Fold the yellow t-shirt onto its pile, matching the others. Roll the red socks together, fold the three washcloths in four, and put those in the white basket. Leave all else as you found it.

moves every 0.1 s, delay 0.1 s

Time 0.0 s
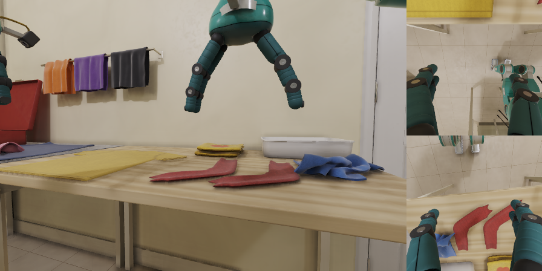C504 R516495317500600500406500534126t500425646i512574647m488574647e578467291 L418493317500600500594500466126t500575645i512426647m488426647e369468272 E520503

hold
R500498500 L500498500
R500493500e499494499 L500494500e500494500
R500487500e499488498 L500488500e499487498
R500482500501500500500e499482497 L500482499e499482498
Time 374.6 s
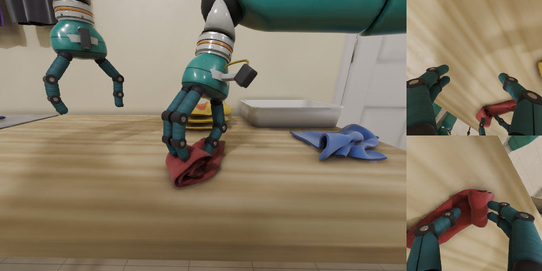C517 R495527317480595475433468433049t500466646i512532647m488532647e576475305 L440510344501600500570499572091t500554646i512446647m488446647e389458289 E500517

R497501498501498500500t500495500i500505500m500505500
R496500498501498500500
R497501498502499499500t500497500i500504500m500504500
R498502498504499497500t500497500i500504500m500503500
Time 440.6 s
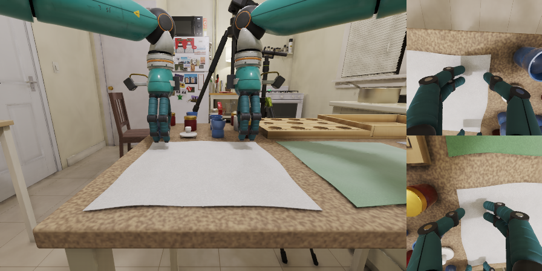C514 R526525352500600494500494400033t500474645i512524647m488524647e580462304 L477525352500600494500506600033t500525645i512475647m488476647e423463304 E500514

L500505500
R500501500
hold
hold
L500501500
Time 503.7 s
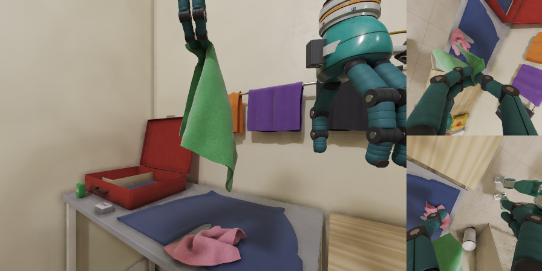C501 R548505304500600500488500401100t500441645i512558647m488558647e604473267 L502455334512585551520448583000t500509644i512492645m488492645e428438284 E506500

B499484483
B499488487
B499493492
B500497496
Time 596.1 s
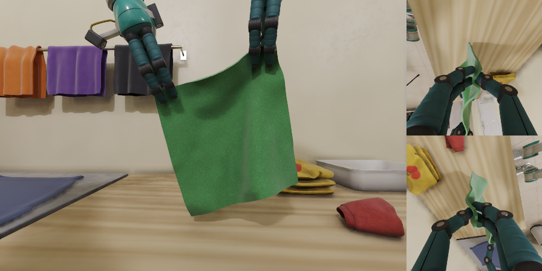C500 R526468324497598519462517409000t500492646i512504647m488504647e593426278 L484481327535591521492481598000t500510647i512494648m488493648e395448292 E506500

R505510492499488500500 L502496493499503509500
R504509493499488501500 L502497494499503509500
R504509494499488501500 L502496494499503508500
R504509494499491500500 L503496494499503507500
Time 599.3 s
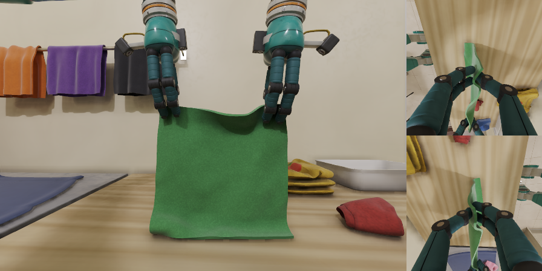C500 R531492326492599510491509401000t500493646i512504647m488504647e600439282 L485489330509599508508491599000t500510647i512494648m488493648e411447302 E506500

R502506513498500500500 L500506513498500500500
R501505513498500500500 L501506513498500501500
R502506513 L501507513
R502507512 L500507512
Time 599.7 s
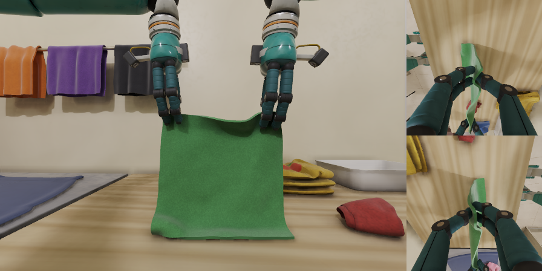C500 R532495332492599507491506401000t500493646i512504647m488504647e598441285 L486491336508600505508495600000t500510647i512494648m488493648e414449304 E506500

R501508512500500499500 L501508512
R501509512 L501509512
R501509512 L501509512
R501509512501500500500 L501509512501500501500
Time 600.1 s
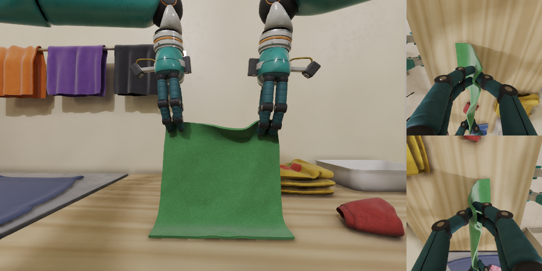C500 R532498337493600506491506401000t500493646i512504647m488504647e595443288 L486495341508600504508495600000t500510647i512494648m488493648e416451305 E506500

R501509512 L501510512
R501510512501500499500e494502504 L501510512
R500510511 L501510511501500500500
R501509511502500500500 L501510511502500500500
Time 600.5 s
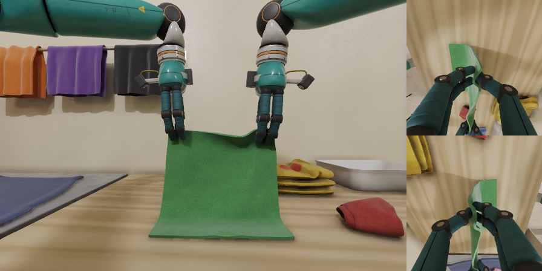C500 R533503343494600507491506401000t500493646i512504647m488504647e593445290 L486499346507600505508494600000t500510647i512494648m488493648e418453307 E506500

R501509511502500500500 L501509510
R501509511 L501509510501500500500
R501509509502500499500 L501509510502500501500
R501509509 L500509509503500501500
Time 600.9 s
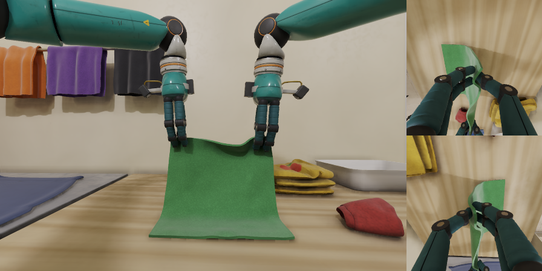C500 R533507347494599509491508401000t500492646i512504647m488504647e591448291 L487503351507600507508493599000t500510647i512494648m488493648e420456308 E506500

R501509509503500499500 L501509508503500500500
R500509508504500499500 L501509508504500500500
R500509507504500499500 L501509508504500500500
R501509507504500499500 L501508508505500500500
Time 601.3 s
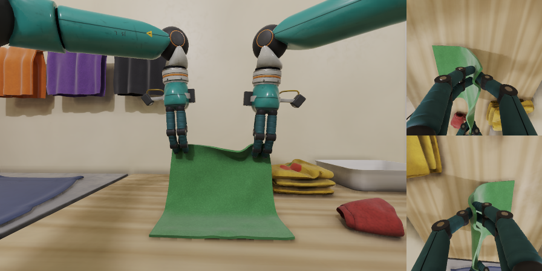C500 R533511351496599513491513401000t500492646i512504647m488504647e591450292 L487508355506599512508488599000t500510647i512494648m488493648e421457308 E506500

R501509508505501500500 L501508507505499500500
R500508507505501500500 L500508506505499500500
L500505504
L500502501
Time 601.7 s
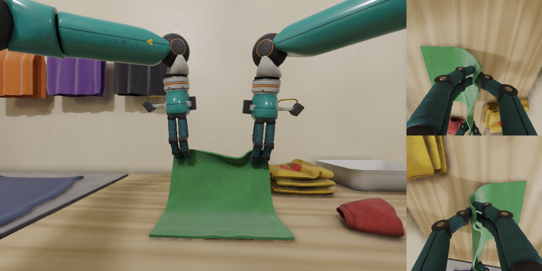C500 R534515355496598520490520402000t500492646i512504647m488504647e591452293 L487511358506598519507481598000t500510647i512494648m488493648e420459308 E506500

hold
hold
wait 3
R501502497502500499500 L499501495502500500500
R501504493503500499500 L498503491503500499500
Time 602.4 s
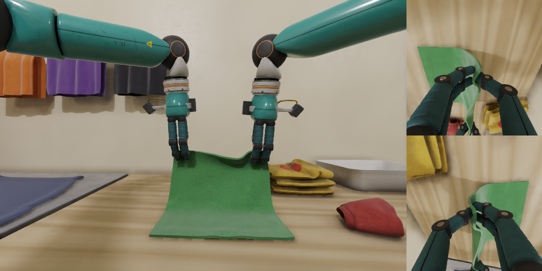C500 R534515355497598521490521403000t500492646i512504647m488504647e591452293 L487512358506598520507480598000t500510647i512494648m488493648e420459308 E506500

R500505491503500500500 L498504489503500499500
R500505492503500500500e507496495 L498503488503500500500
R501505492503500499500 L499504489503500500500e490497496
R501505492503500499500 L498504489503500500500
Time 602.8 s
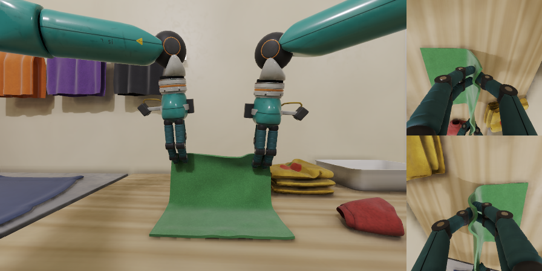C500 R534517351497597526491525404000t500492646i512504647m488504647e594450291 L487513354507597525507475597000t500510647i512494648m488493648e416459307 E506500

R500505492503500500500 L498503489504500500500
R501506492503500500500 L498505490503500500500
R500505492503500500500 L498505490503500500500
R500505492503500499500 L498506490503500500500
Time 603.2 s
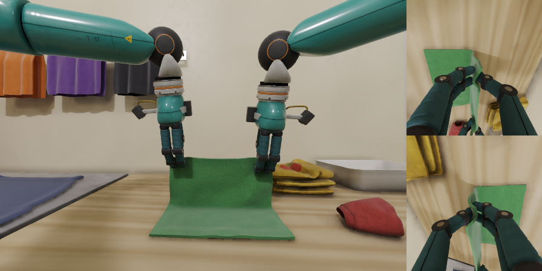C500 R534519347498595531491531405000t500492646i512504647m488504647e597450289 L486515348507595530507469595000t500510647i512494648m488493648e411459305 E506500

R501505492503500499500 L498506490503500500500
R501505492503500500500 L498506490503500499500
R500505492503501500500 L498506490503499499500
R500505492503501499500 L498506490502499500500
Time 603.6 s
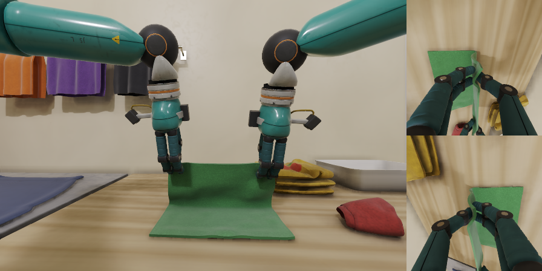C500 R534521344498594535491535407000t500492646i512504647m488504647e599450288 L485518345508594534507465593000t500510647i512494648m488493648e409459304 E506500

R501505493503500499500 L498507490502500500500
R501505493503500500500 L498507490503500500500
R500505492503500500500 L499507490503500500500
R500506492503500499500 L499507491503500500500
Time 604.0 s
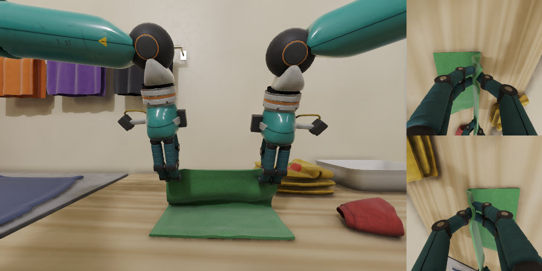C500 R534523341499592539491539408000t500492646i512504647m488504647e600450287 L485520340508592538506461592000t500510647i512494648m488493647e407460303 E506500

R500506493503500499500 L498508491503500500500
R500506493503500499500 L498508491503500500500
R500507492503501499500 L499508491503500500500
R500508492503501500500 L499508491503499500500
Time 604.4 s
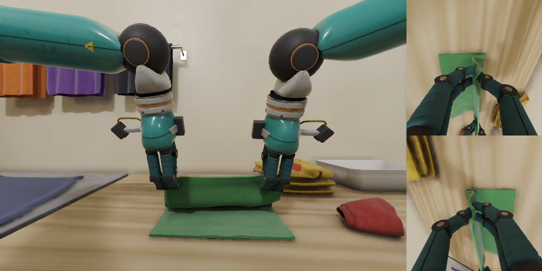C500 R534526338500590544491544410000t500492646i512504647m488504647e601451287 L484524336508590543506457590000t500510647i512494648m488493647e406462303 E506500

R500508493503500500500 L499508491503499500500
R500508493503500499500 L499508491503500500500e500501500
R500508493502500499500 L499509491503500500500
R500507493502500500500e498502501 L498509492503500500500
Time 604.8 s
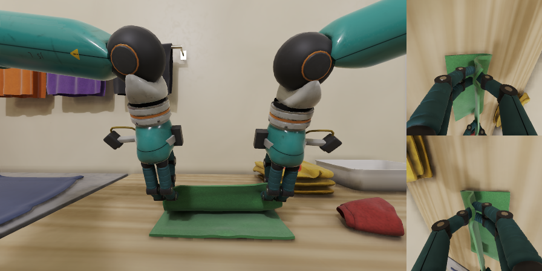C500 R534529335501588548491548412000t500492646i512504647m488504647e601453287 L484527332508588547506453588000t500510647i512494648m488493647e405463303 E506500

R500508494503500500500e499502501 L499509492
R500509494e497503502 L499510492502500500500
R500510494502500499500e497506503 L499511493
R500510495 L499511494502500500500
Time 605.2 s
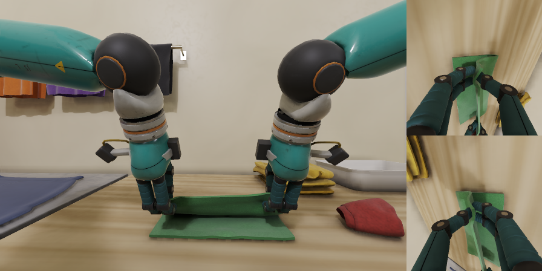C500 R533533332501586551491550414000t500492646i512504647m488504647e601454288 L484532329508586550505449586000t500510647i512494648m488494647e405466304 E506500

R500511495501501500500 L499512494
R500509496502501500500 L499512494501500501500
R500506497 L499508496
hold
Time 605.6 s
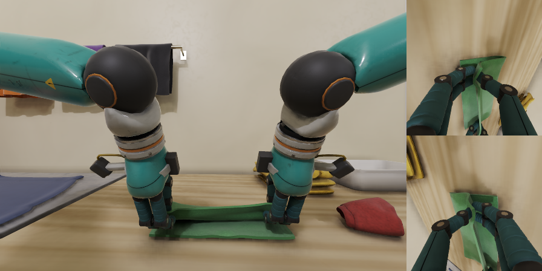C500 R533537330501585553491553415000t500492646i512504647m488504647e601457289 L483536327508585552506448585000t500510647i512494648m488494647e406469304 E506500

hold
Rt500517492 Lt500481491
Rt500513494i500491495m500491495 L500499500t500485493i500511494m500510495
R499499500t500500498i500503498m500503498 L501499500t500498497i500499498m500498498
Rt500492499i500511499m500510499 L501499500t500506499i500491499m500492499
R499498501t500490500i500512500m500511500 Lt500507499i500491499m500491499
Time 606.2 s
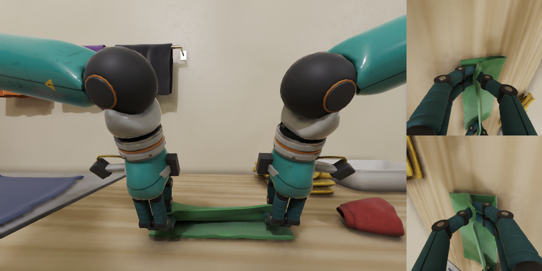C500 R533537329501585553491553415000t500492645i512506646m488506646e600457289 L484536326508585552506448585001t500510646i512492647m488492647e407470304 E506500

Rt500490500i500511500m500511500 L500498500t500508500i500491500m500491500
Rt500496501i500505501m500505501 Lt500504500i500496500m500496500
R500500500t500499500i500501500m500501500 Lt500501500
Lm500501500
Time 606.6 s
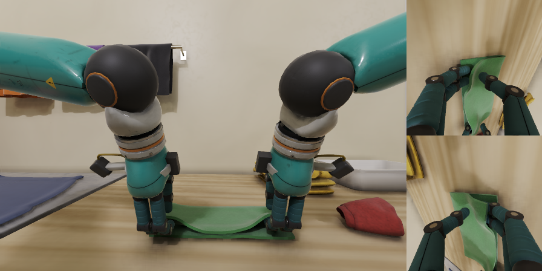C500 R533537330502585553491553416017t500482645i512517646m488517646e600457289 L484536326508585552506448585016t500517645i512484647m488484646e406469304 E506500

Rt500501500i500499500
R500500498
R499499492498500500500 L500500496
R499498486497500500500 L500499492499499500500
R499498485497500500500 L499499490497499500500
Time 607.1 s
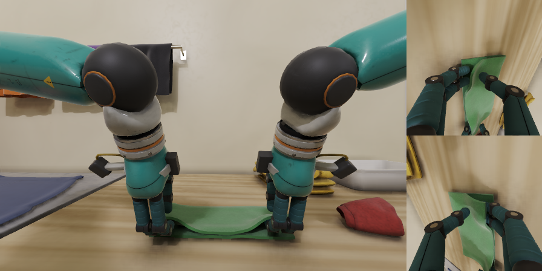C500 R533536327501586551491551415015t500483645i512516647m488516646e600457289 L484536325508585552506448585016t500517645i512484647m488484646e406469304 E506500

R499500486496500500500 L499500490496500500500
R499500487495500500500 L499500490495501500500
R498499488495499500500 L500499491495500501500
R498499489495499501500 L500498491495500501500
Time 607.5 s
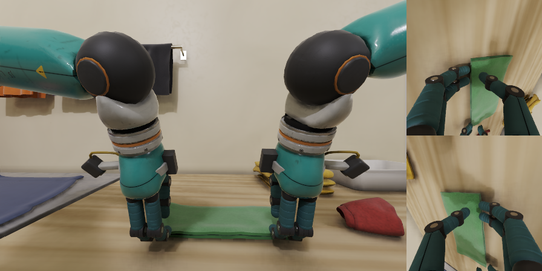C500 R532536321501589546491546412015t500483645i512516647m488516646e601456289 L483535321508588546506454588016t500517645i512484647m488484646e406469304 E506500

R499499490495500501500 L500498491495500500500e500494499
R499498491495500500500 L499498493495500500500
R499497493495500500500 L499498496495500501500
R499497495495500501500 L500497497495500501500
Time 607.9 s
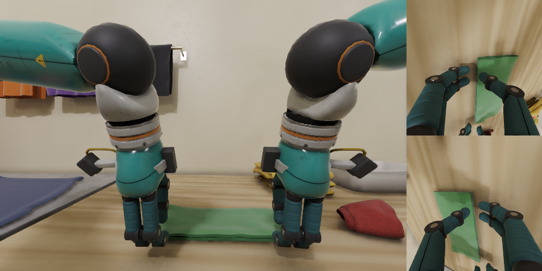C500 R532536316501592539491539408015t500483645i512516647m488516646e601455288 L483535317507592539506460592016t500517645i512484647m488484646e406468304 E506500

R500494497495500501500 L501495498495501500500
R500493497495500500500 L500493499495500500500
R499491497495500500500 L500492499496500501500
R500490498496500500500 L500491499496500501500
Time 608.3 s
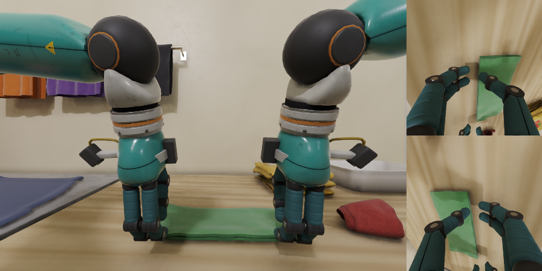C500 R531533315500595532491532406015t500483645i512516647m488516646e602453287 L483533316506594533506467594016t500517645i512484647m488485646e406466304 E506500

R501488499496500500500 L500489500495500500500
R500487499495499500500 L500488500495500500500
R499487499496499501500 L500488500496501500500
R500492499498500501500 L500492500
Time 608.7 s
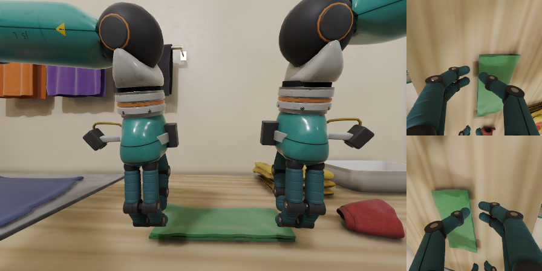C500 R531528314499597526492526404015t500483645i512516647m488516646e602450286 L483528316506596526507474596016t500517645i512484647m488485646e405463303 E506500

R500497500 L500497500499500500500
hold
hold
hold
B500502500
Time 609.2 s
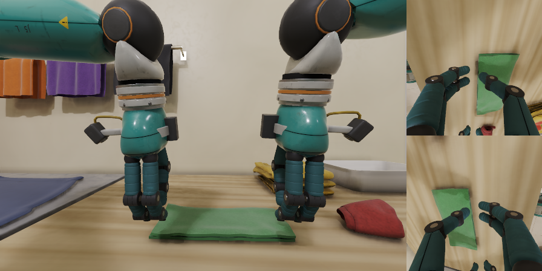C500 R531527314499597525491525404015t500483645i512516647m488516646e603450285 L483527316506597525507475597016t500517645i512484647m488485646e405462303 E506500

B500505500
B501509500
B501513500
B500517500
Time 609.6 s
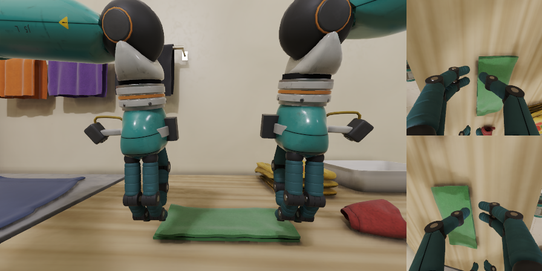C499 R531525317499597525491525404015t500483645i512516647m488516646e603448287 L483525319506597525508475597016t500517645i512484647m488485646e406460306 E506500

B500520500
B501522501
B501525501
B501528500
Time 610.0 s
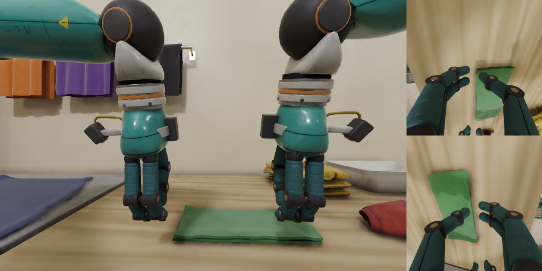C500 R531526314499597525492525404015t500483645i512516647m488516646e604448285 L483526316505597525507475597016t500517645i512484647m488485646e406461302 E506500

B501531500
B500533500
B500534500
B501536501
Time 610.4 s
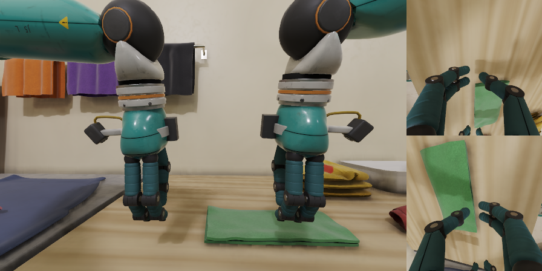C500 R529529311499597525491525404015t500483645i512516647m488516646e602452282 L481529313506597524508475597016t500517645i512484647m488485646e405464300 E506500

B501537501
B501538500
B501538500
B501538501
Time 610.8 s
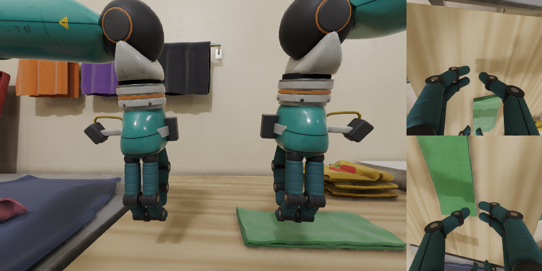C500 R529528314499597525490525404015t500483645i512516647m488516646e602451284 L480528316506597524508475597016t500517645i512484647m488485646e404463304 E506500

B501538501
B501537500
B501536500
B501535500
